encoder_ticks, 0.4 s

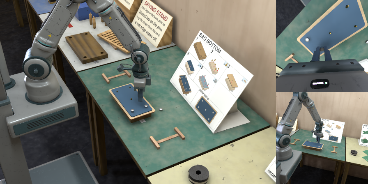R joints 23 27 -9 119 7 34 -3, 430 -223 88, 0 -1 -100, 56 83 0, 14. Torso joints 508. Base. Camera -189 -1349 1090, 38 70 -60, 88 -48 0
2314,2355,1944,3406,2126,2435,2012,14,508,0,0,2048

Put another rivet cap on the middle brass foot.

2253,2306,1944,3482,2121,2410,2071,0,508,0,0,2048
